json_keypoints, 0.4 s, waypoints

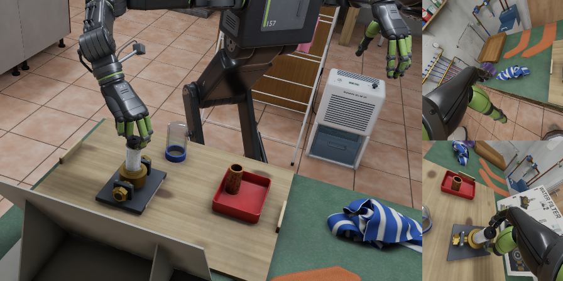R 395 -581 169, 1 2 -100, 93 36 2, 42, tips 15 18 124, 24 75 125, 6 75 125, -10 40 66, -21 39 60. L 505 -12 363, 0 0 -100, -100 0 0, 96, tips 15 12 123, 21 -106 124, 4 -106 125, -13 -107 122, -28 -104 102. Base. Camera 1204 -846 777, -71 41 -57, 42 90 12
{"right": {"points": [393.2, -583.5, 288.6, 365.9, -592.2, 168.0, 423.9, -570.0, 169.3], "thumb": [15.3, 17.9, 124.3], "index": [23.7, 74.9, 125.2], "middle": [6.4, 75.1, 125.3], "ring": [-9.9, 40.3, 65.8], "little": [-21.4, 39.0, 59.7]}, "left": {"points": [505.2, -11.9, 483.3, 446.9, -11.7, 363.5, 562.9, -11.6, 363.2], "thumb": [15.0, 12.0, 123.1], "index": [21.1, -105.6, 124.2], "middle": [4.0, -106.2, 125.3], "ring": [-12.6, -106.9, 121.5], "little": [-28.1, -104.4, 102.2]}, "base": [0.0, 0.0, 0.000]}

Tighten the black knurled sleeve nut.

{"right": {"points": [394.3, -583.0, 288.5, 386.6, -600.1, 168.2, 405.1, -562.7, 168.9], "thumb": [15.3, 29.9, 124.3], "index": [23.7, 63.9, 125.2], "middle": [6.4, 63.1, 125.3], "ring": [-9.9, 40.5, 65.4], "little": [-20.9, 38.7, 59.7]}, "left": {"points": [504.9, -11.2, 483.6, 446.7, -11.1, 363.7, 562.7, -11.0, 363.5]}, "base": [-0.1, 0.1, -0.001]}
